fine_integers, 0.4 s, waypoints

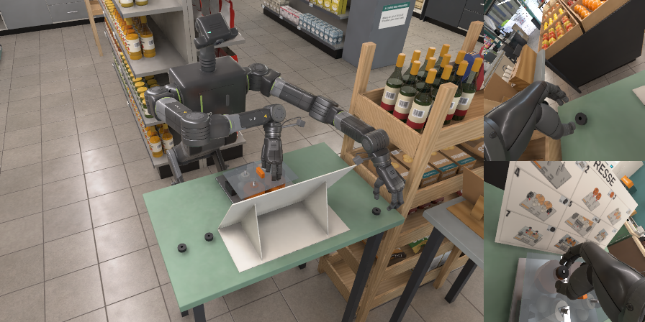R 447 74 97, 0 0 -100, 87 -50 0, 33, tips 13 22 124, 24 71 125, 6 71 125, -10 40 63, -22 40 55. L 728 351 67, 0 0 -100, -99 -13 0, 45, tips 15 -17 124, 23 -76 126, 6 -77 126, -10 -40 66, -22 -39 60. Base. Camera 1319 -509 992, -70 35 -63, 46 89 -1
44693,7443,9667,-27161,-15775,60,3348,1335,2248,12361,2353,7074,12491,638,7119,12512,-962,4045,6270,-2183,3986,5538,72797,35084,6692,23581,-20752,19,4458,1513,-1692,12440,2345,-7600,12582,621,-7700,12581,-989,-3990,6581,-2168,-3857,5957,0,0,0

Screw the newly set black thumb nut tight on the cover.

44702,7252,9735,-22189,-22236,23,2226,1491,2998,12363,2344,6333,12491,638,6620,12512,-961,4032,6511,-2072,3873,5902,72796,35045,6712,23581,-20751,23,4447,1521,-1683,12441,2342,-7605,12579,618,-7705,12578,-989,-3991,6591,-2134,-3858,5900,-2,-4,0
